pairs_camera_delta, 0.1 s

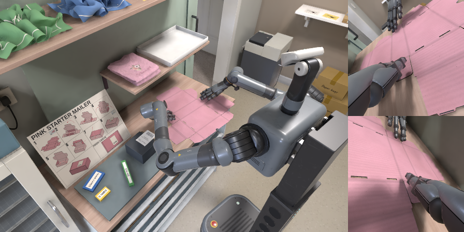R 276 -104 1622, 4 71 71, -100 -1 7, 26, tips 58 103 74, 33 143 97, 6 148 106, -22 144 97. L -68 62 1465, -4 73 68, -55 55 -63, 29, tips 58 -103 74, 33 -143 96, 6 -154 97, -22 -143 99. Base. Camera 1933, 0 -71 -71

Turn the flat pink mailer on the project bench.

R: position x=-6 y=-11 z=+21 rotation rx=-0.5 ry=-1.4 rz=-2.8 grip=-2 thumb thumb_x=+0 thumb_y=+0 thumb_z=+0 index index_x=+0 index_y=+0 index_z=+0 middle middle_x=+0 middle_y=-6 middle_z=+5 ring ring_x=+0 ring_y=+0 ring_z=+0 | L: position x=+4 y=+5 z=-1 rotation rx=-1.0 ry=-1.8 rz=-1.8 grip=-1 thumb thumb_x=+0 thumb_y=+0 thumb_z=+0 index index_x=+0 index_y=+0 index_z=+0 middle middle_x=+0 middle_y=-3 middle_z=-1 ring ring_x=+0 ring_y=-1 ring_z=-2
